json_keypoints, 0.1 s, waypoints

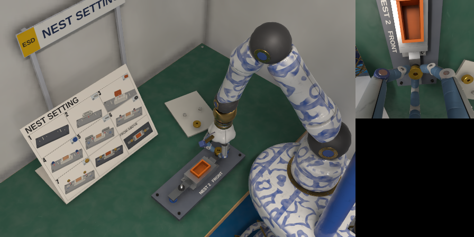R 371 56 61, 1 0 -100, 82 -57 1, 22, tips 0 -18 145, 18 11 146, -16 10 146. Base. Camera -119 784 1214, 46 -48 -75, -73 -68 0
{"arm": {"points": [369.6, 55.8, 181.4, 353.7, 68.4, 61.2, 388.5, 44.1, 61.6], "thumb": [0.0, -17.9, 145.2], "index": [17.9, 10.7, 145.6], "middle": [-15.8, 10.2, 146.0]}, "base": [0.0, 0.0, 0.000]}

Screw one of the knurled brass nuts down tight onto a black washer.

{"arm": {"points": [368.6, 60.5, 179.4, 368.7, 74.6, 59.4, 370.9, 46.5, 59.4], "thumb": [0.0, -4.8, 138.8], "index": [-2.6, -0.1, 134.6], "middle": [1.7, -0.7, 136.5]}, "base": [-0.8, 0.5, 0.000]}
